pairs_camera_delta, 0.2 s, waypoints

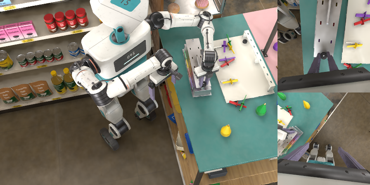R 120 -17 1579, 6 50 86, -76 58 -29, 128. L 376 -54 1871, 6 50 87, 93 -34 13, 27. Base. Camera 1728, -6 -50 -86

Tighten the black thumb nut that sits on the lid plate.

R: position x=+0 y=+0 z=+0 | L: position x=+1 y=+3 z=-2 rotation rx=+1.0 ry=+13.5 rz=+23.9 grip=-5 | base forward=+0 left=+0 turn_left=+0.0
